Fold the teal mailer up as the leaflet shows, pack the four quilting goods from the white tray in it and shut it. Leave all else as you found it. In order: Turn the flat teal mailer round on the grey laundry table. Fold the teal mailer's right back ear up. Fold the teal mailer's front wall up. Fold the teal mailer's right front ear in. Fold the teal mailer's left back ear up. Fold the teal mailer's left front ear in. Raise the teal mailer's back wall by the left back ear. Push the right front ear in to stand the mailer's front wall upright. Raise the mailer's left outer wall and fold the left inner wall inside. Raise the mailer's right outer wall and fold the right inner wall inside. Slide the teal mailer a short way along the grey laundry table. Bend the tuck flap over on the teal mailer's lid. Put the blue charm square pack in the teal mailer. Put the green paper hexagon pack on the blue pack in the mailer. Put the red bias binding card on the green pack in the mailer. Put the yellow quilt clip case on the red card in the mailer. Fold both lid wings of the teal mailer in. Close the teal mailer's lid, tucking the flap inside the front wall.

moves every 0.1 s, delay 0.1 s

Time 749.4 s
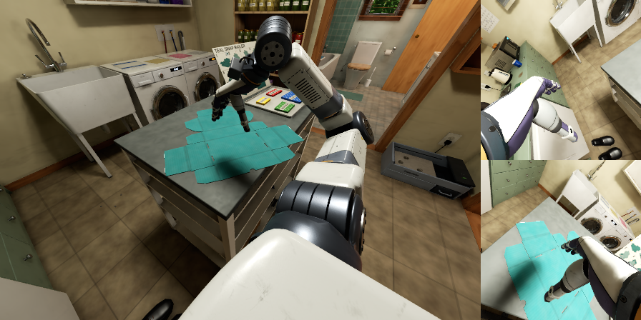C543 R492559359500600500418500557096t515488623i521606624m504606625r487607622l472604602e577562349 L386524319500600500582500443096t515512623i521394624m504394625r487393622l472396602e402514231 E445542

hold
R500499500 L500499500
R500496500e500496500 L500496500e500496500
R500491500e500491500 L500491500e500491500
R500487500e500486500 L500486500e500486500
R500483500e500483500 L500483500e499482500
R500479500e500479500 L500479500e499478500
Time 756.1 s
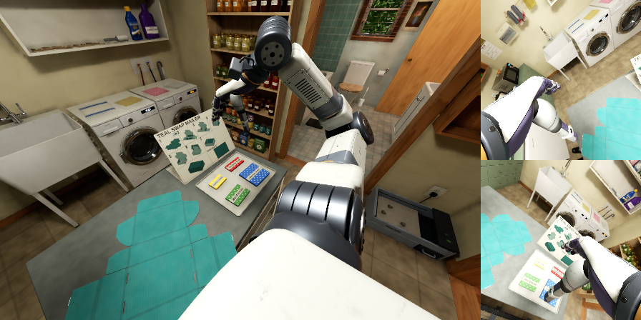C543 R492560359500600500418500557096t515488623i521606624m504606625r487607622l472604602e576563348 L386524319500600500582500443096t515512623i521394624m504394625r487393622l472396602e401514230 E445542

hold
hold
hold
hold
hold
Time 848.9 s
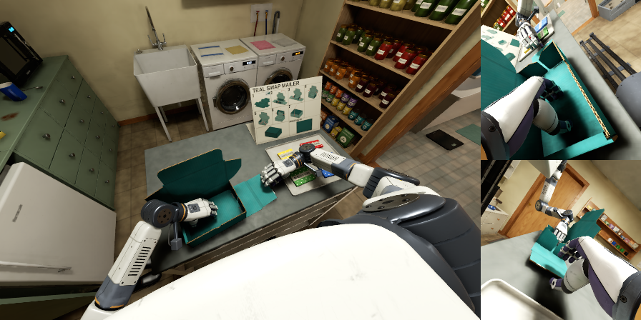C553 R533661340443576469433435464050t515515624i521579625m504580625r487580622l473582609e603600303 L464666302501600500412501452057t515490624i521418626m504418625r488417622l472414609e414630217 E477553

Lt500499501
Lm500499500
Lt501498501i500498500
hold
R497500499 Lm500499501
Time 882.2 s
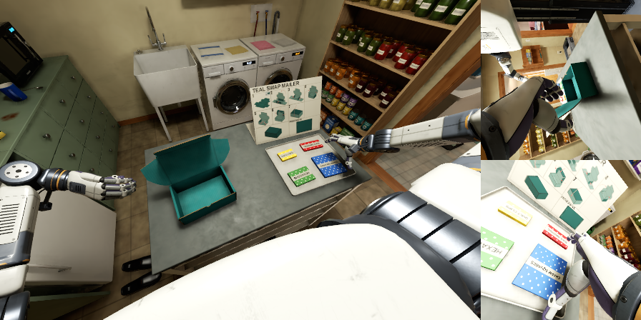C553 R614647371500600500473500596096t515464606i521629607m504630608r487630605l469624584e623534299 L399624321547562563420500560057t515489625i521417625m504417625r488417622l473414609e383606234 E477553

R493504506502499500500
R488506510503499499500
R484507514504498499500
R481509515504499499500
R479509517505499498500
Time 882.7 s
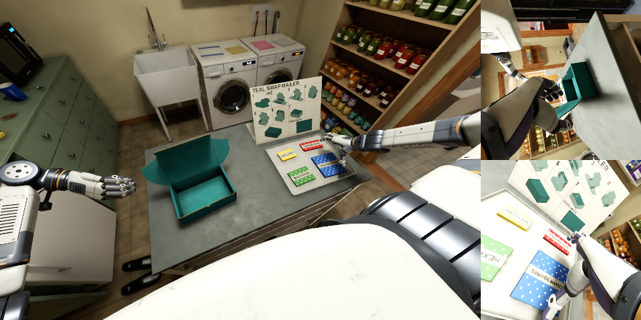C553 R608650375501600504471496596096t515464606i521629607m504630608r487631604l469625583e624539299 L399624321547562563420500560057t515489625i521417625m504417625r488417622l473414609e383606234 E477553

R479508517505500498500e506532493
R481507516504501498500
R484506513
R490505510501501499500e505540483
R495503506500502499500e504540481
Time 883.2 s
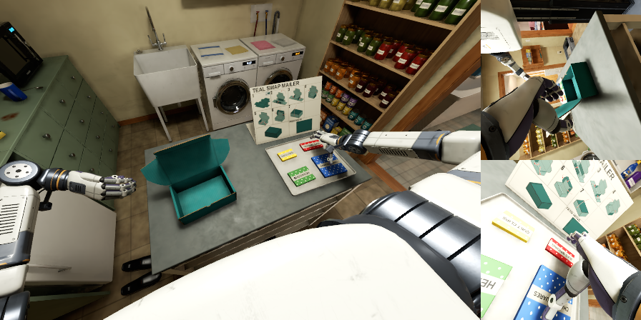C553 R599653383504599510471492595096t515464606i521629607m504630608r487631604l469625583e626554295 L399624321547562563420500560057t515489625i521417625m504417625r488417622l473414609e383606234 E477553

R503502499498502499500e504538476
R507499496497501499500e502535476
R512498491496501500500e501533473
R515497488496501501500e500529472
R518497485496500502500e499525473
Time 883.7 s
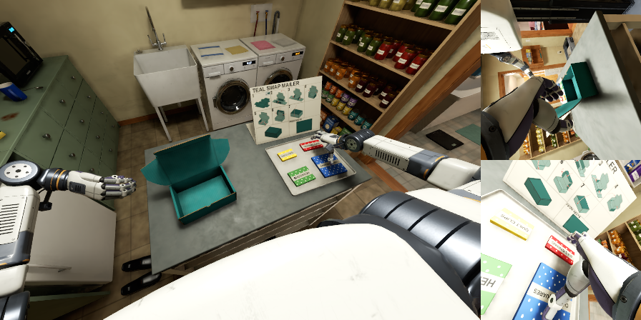C553 R602653381504600505474496596096t515464606i521629607m504630608r487631604l469625583e628573284 L399624321547562563420500560057t515489625i521417625m504417625r488417622l473414609e383606234 E477553

R519497483497499502500e499521474
R518496483498499502500e499517477
R517496484498499502500e498515480
R514496487e498511485
R510498491499499501500e499506490
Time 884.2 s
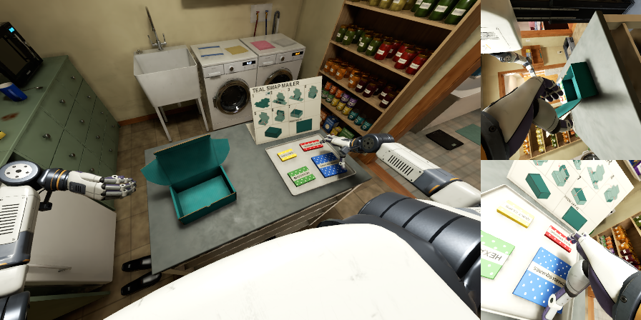C553 R611652373500600501473499596096t515464606i521629607m504630608r487631604l469625583e627583272 L399624321547562563420500560057t515489625i521417625m504417625r488417622l473414609e383606234 E477553

R506499495e500502494
Re499503498
hold
hold
hold
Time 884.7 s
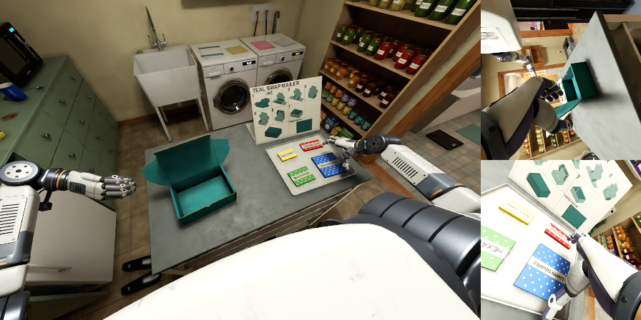C553 R613651371500600500472500596096t515464606i521629607m504630608r487631604l469625583e627585268 L399624321547562563420500560057t515489625i521417625m504417625r488417622l473414609e383606234 E477553

R500513500t500504505i500495505m500495505r500495505l501496505
R500527500i500495504
R500536500499500500500t500504504i500495504r500494505l502496505
R500535500t500504503i500497503m500496503l501497503
R500526500t500505502i500497502m500498500
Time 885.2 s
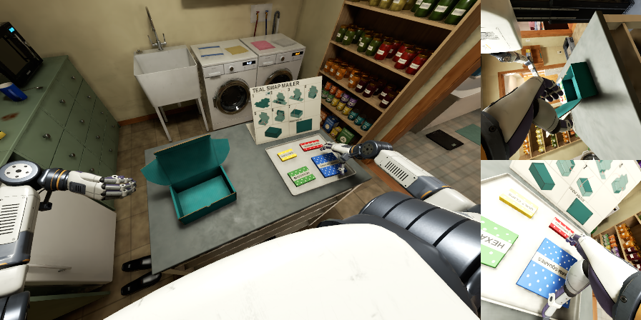C553 R613662371500600499472501596096t515468611i521624611m504626613r487625610l471621588e625588270 L399624321547562563420500560057t515489625i521417625m504417625r488417622l473414609e383606234 E477553

R500516500t499500500i500498501m500498501r500499501
R500506500t500503502i500496502m500498501
Rt500512506i500492504m500495502
Rt500501501i500501500m500501500
Rt500506503i500498501m500498501r500495503l501496504
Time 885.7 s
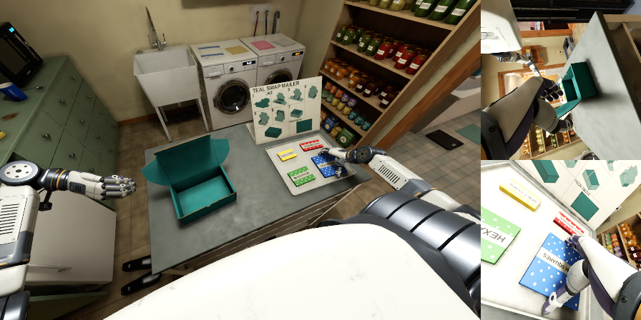C553 R613667371500600499472501596096t515476615i521618615m504621615r487624611l471619590e623592272 L399624321547562563420500560057t515489625i521417625m504417625r488417622l473414609e383606234 E477553

Rt500494497i500505498m500503500r500499500l500501500
Rt500493496i500503499m500490508r500494504l501492507
Rt500506503i500496502m500498501l500496503
Rt501524509i500486506m500494501
Rt502537512i500480508m500493500r500498502l499502499
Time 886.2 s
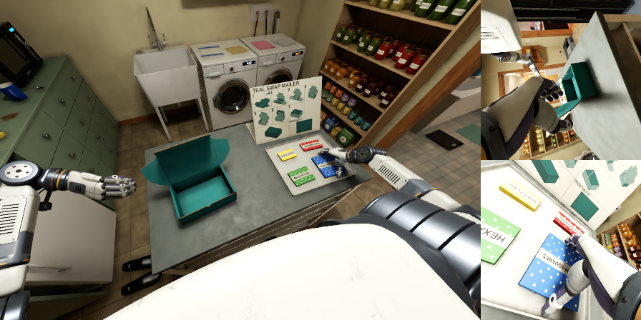C553 R613667371500600499472501596096t515475615i521619615m504618618r488618615l473611598e623592271 L399624321547562563420500560057t515489625i521417625m504417625r488417622l473414609e383606234 E477553

Rt502532509r500498501
Rt501531507i499482506m500491502r500493503l500501499
R500497501t501531507i499481507m500489503r500492503l500499501
R499491501i499480507
R495477499t499529506
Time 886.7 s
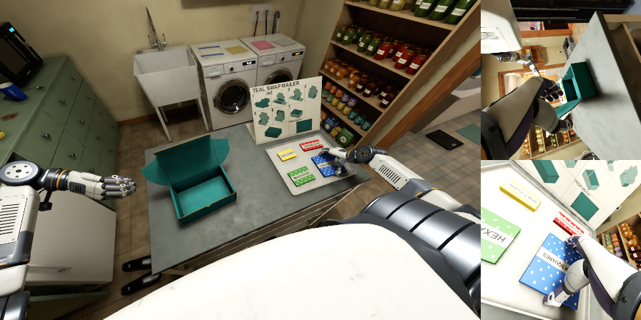C553 R613667371500600499472501596096t517482619i521617617m504617617r487617616l472612597e623592271 L399624321547562563420500560057t515489625i521417625m504417625r488417622l473414609e383606233 E477553

R488462496m501489503
R478458494501497500500
R470469493500493500500t497530506
R464482493500489500500e504490501
R461489494499484500500
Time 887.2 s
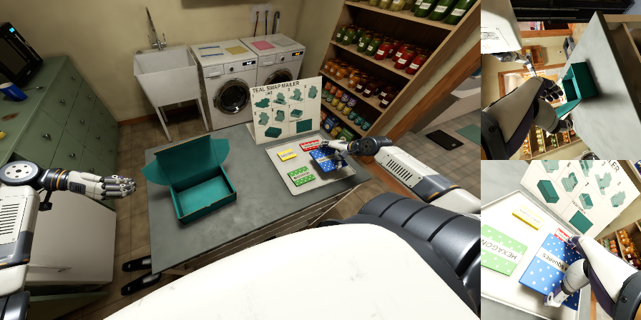C553 R603651369500600500466500594096t516482619i521617617m504617618r487616616l472612597e627586268 L399624321547562563420500560057t515489625i521417625m504417625r488417622l473414609e383606234 E477553

R456490493499481500500
R450490491500480501500
R445488491500480501500t498529506i500481506r501493502
R442488490500480501500
R443488491500480500500e500486526
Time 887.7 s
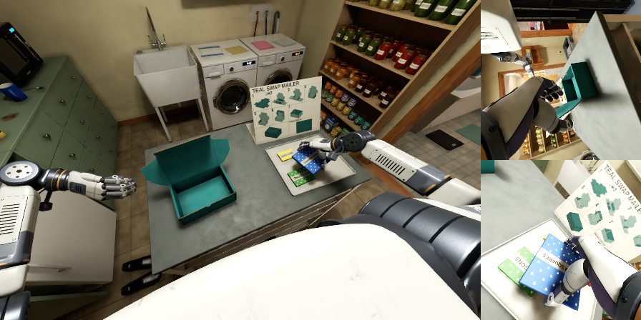C553 R579646365501600500438501578096t515482619i521616617m504617618r487616616l472612597e627582273 L399625321547562563420500560057t515489625i521417625m504417625r488417622l473414609e383606234 E477553

R442489490500480500500
R442488490500480500500
R443488490500480501500
R444488491500480501500
R443488490500480501500
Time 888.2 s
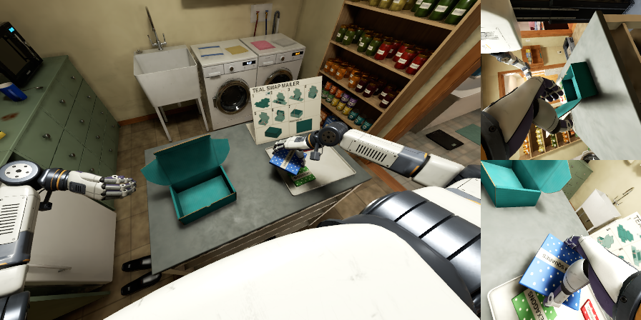C553 R550640360501600500415501552096t515481619i521616617m504616618r488616616l472612597e626576287 L399624321547562563420500560057t515489625i521417625m504417625r488417622l473414609e383606234 E477553

R444489490500481501500
R445490490500480501500
R447492488500481500500t498528506m500489503r501494502
R446495485500482500500
R445498481500484500500
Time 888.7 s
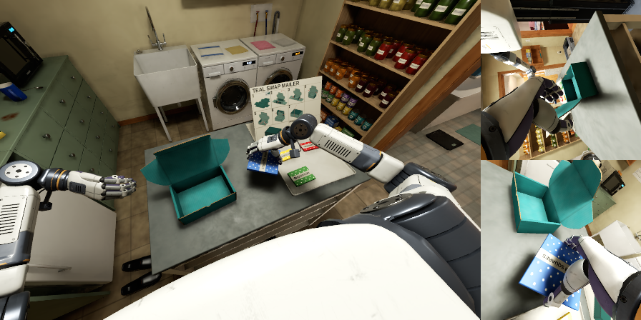C553 R523636354501600500402501521096t515481619i521616618m504616618r488616616l472612597e612592300 L399624321547562563420500560057t515489625i521417625m504417625r488417622l473414609e383606233 E477553

R445500479500484501500
R446502477500483501500
R446503477500483501500
R446503477500483500500
R445502477500483500500
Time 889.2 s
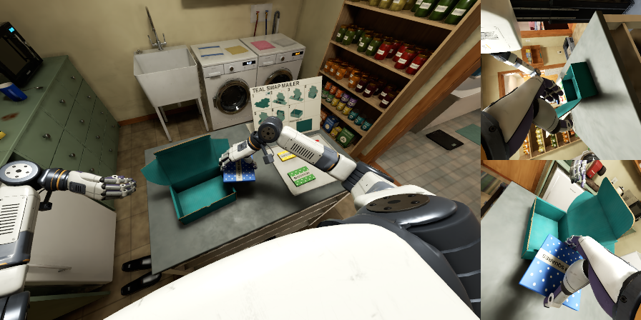C553 R496637344500600500400500492096t514481619i521616618m504616619r488616616l472612597e592604310 L399624321547562563420500560057t515489625i521417625m504417625r488417622l473414609e383606234 E477553

R445502477500483500500t499528506i499483505r500494502
R446503477500483500500
R447503477500483501500
R450502478500484501500
R460501482500487501500
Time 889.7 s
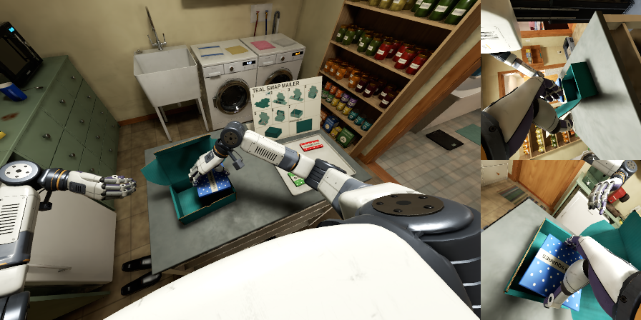C553 R469638332500600500407501463096t514480619i521615618m504615619r487616616l472612597e567610318 L399624321547562563420500560057t515489625i521417625m504417625r488417622l473414609e383606234 E477553

R476501490500493500500
R491500496500497500500
R498500499
Rt500528506i500484505
hold
